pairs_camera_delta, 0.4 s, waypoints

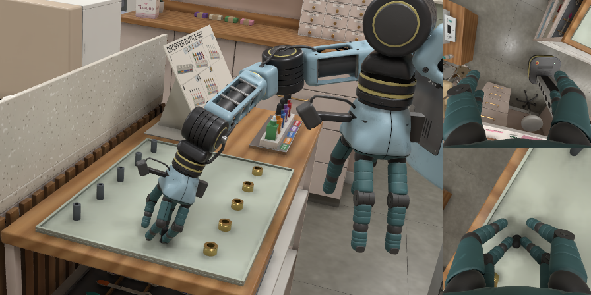R -124 159 1084, -43 87 25, -28 -39 88, 28, tips 18 -22 131, 19 22 131, -19 12 132, -19 -14 133. L 160 73 657, -10 92 38, -6 -38 92, 112, tips 19 66 131, 19 -66 131, -19 -66 131, -19 66 131. Base. Camera 1459, 10 -92 -38

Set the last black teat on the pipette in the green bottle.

R: position x=+3 y=-26 z=-10 thumb thumb_x=+0 thumb_y=+0 thumb_z=+0 index index_x=+0 index_y=+0 index_z=+0 middle middle_x=+0 middle_y=-7 middle_z=-3 ring ring_x=+0 ring_y=+6 ring_z=-2 | L: position x=+0 y=+0 z=+0 | base forward=+0 left=+0 turn_left=+0.0
